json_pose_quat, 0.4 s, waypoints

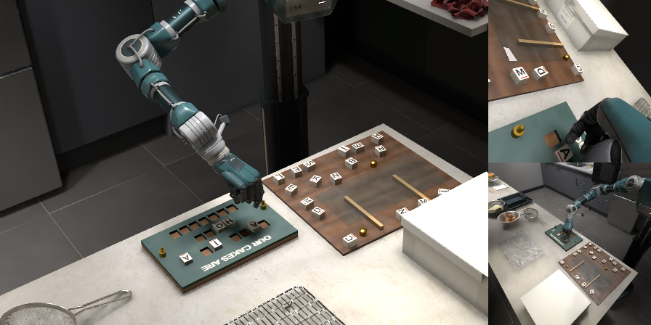R 497 -309 86, 1 0 -100, 67 74 1, 21, tips 15 22 124, 15 72 125, 6 43 74, -10 40 66, -21 40 59. Base. Camera 1990 -693 1268, -80 21 -57, 30 95 -7
{"arm": {"position": [0.497, -0.309, 0.086], "rotation": [0.005, 0.360, 0.933, 0.003], "gripper": 0.021, "thumb": [0.015, 0.022, 0.124], "index": [0.015, 0.072, 0.125], "middle": [0.006, 0.043, 0.074], "ring": [-0.010, 0.040, 0.066], "little": [-0.021, 0.040, 0.059]}, "base": [0.000, 0.000, 0.000]}

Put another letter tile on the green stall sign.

{"arm": {"position": [0.494, -0.247, 0.085], "rotation": [0.004, 0.147, 0.989, 0.000], "thumb": [0.015, 0.021, 0.124], "index": [0.015, 0.071, 0.125], "little": [-0.022, 0.040, 0.058]}}
